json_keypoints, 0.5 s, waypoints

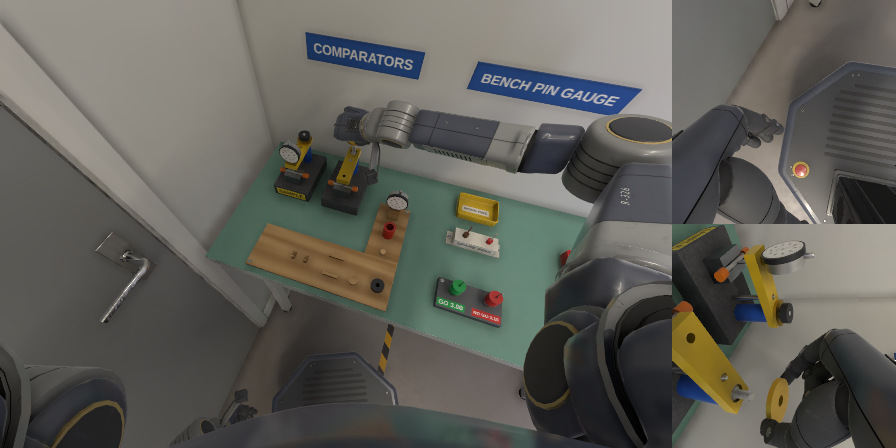R 662 -96 1026, 61 -27 -75, 41 91 0, 22, tips 15 21 124, 15 72 125, 6 45 63, -10 43 56, -22 42 51. L 37 211 596, -38 -56 -74, -59 -47 66, 96, tips 15 12 123, 21 -106 124, 4 -106 125, -13 -107 122, -28 -104 102. Base. Head -4 58. Camera 101 -5 1513, 53 -4 -85, -7 -100 0
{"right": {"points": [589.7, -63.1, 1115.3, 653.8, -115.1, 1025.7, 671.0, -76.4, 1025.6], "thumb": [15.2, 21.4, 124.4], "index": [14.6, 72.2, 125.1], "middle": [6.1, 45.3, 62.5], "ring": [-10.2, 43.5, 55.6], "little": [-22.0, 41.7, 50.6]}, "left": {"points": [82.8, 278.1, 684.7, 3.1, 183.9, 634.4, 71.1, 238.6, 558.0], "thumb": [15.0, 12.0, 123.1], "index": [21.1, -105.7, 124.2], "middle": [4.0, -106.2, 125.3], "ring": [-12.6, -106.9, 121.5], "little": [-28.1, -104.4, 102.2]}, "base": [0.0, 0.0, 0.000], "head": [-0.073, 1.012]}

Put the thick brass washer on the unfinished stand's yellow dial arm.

{"right": {"points": [599.0, -65.1, 1090.1, 667.3, -109.6, 1000.9, 678.1, -84.8, 1000.9], "thumb": [15.6, 34.0, 122.1], "index": [16.2, 59.6, 122.4], "middle": [6.1, 44.5, 63.0], "ring": [-10.3, 43.7, 55.4], "little": [-21.3, 40.8, 51.2]}, "left": {"points": [82.6, 278.1, 684.8, 2.9, 184.0, 634.4, 71.0, 238.7, 558.0]}, "base": [-0.1, 0.0, 0.000], "head": [-0.073, 1.011]}
